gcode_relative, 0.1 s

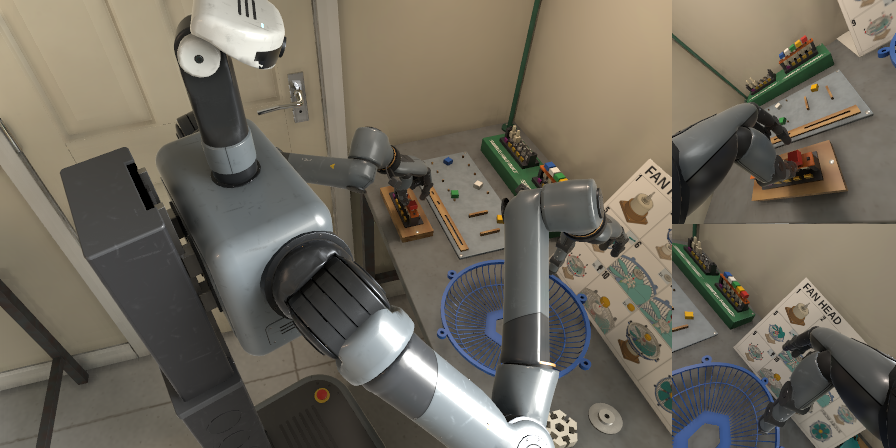R 559 -233 194, 0 0 -100, 100 0 0, 96, tips 17 -13 122, 29 106 123, 6 107 125, -18 107 121. L 483 147 86, 4 -1 -100, -100 -1 -4, 14, tips 16 -25 123, 25 -68 125, 6 -44 74, -13 -40 66. Base. Camera -68 -530 897, 31 62 -72, 86 -51 -7

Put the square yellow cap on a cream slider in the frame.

T2 G91 G1 X12.1 Y-7.6 Z0.4 A0.0 B0.0 C-1.8 S13.9
T2 M100 (middle) 0.0 0.1 0.9
